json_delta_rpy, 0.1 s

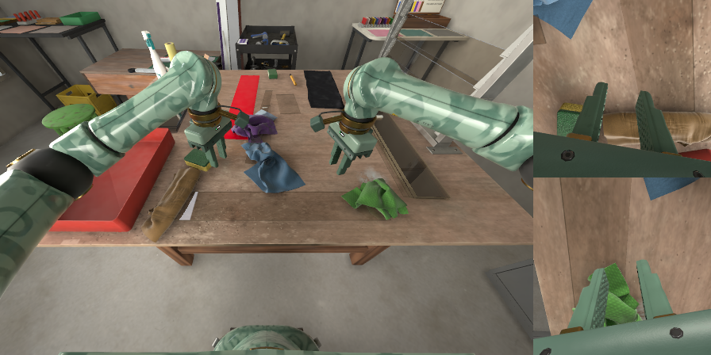R 526 -191 137, -1 -1 -100, 96 28 -1, 30. L 549 135 140, 0 0 -100, -90 43 1, 30. Base. Head 0 50. Camera 184 0 493, 64 0 -77, 0 -100 0

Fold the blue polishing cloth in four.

{"right": {"position": {"x": 6.6, "y": 12.6, "z": -6.9}, "rotation": {"roll": 0.5, "pitch": -0.1, "yaw": 1.2}}, "left": {"position": {"x": 11.7, "y": -11.4, "z": -7.1}, "rotation": {"roll": 0.1, "pitch": -0.4, "yaw": -4.0}}}
